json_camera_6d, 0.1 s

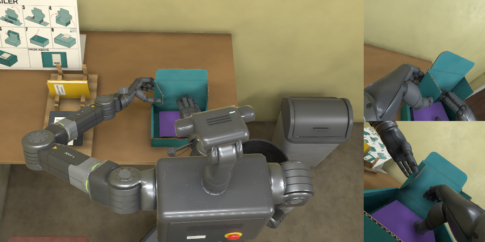R -2 -33 1784, -22 -26 94, -14 -95 -29, 70, tips 16 5 122, 21 90 125, 4 90 125, -12 93 122, -28 93 108. L -88 -106 1731, 88 20 42, 4 87 -48, 46, tips 14 -15 124, 21 -75 126, 4 -75 126, -13 -76 121, -27 -78 109. Base. Camera 2420, 5 -49 -87
{"right": {"position": [-0.002, -0.033, 1.784], "rotation": [-0.966, 0.197, -0.168, -0.142, -0.945, -0.295], "gripper": 0.070, "thumb": [0.016, 0.005, 0.122], "index": [0.021, 0.090, 0.125], "middle": [0.004, 0.090, 0.125], "ring": [-0.012, 0.093, 0.122], "little": [-0.028, 0.093, 0.108]}, "left": {"position": [-0.088, -0.106, 1.731], "rotation": [0.466, -0.443, -0.765, 0.038, 0.875, -0.483], "gripper": 0.046, "thumb": [0.014, -0.015, 0.124], "index": [0.021, -0.075, 0.126], "middle": [0.004, -0.075, 0.126], "ring": [-0.013, -0.076, 0.121], "little": [-0.027, -0.078, 0.109]}, "base": [0.000, 0.000, 0.000]}

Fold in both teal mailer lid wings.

{"right": {"position": [-0.002, -0.029, 1.790], "rotation": [-0.966, 0.198, -0.167, -0.144, -0.946, -0.289], "gripper": 0.086, "thumb": [0.018, -0.010, 0.121], "index": [0.021, 0.090, 0.125], "middle": [0.004, 0.090, 0.125], "ring": [-0.013, 0.094, 0.122], "little": [-0.028, 0.093, 0.108]}, "left": {"position": [-0.083, -0.107, 1.732], "rotation": [0.468, -0.438, -0.768, 0.024, 0.875, -0.484], "gripper": 0.046, "thumb": [0.016, -0.016, 0.125], "index": [0.021, -0.075, 0.126], "middle": [0.004, -0.075, 0.126], "ring": [-0.013, -0.075, 0.121], "little": [-0.027, -0.078, 0.109]}, "base": [0.000, 0.000, 0.000]}
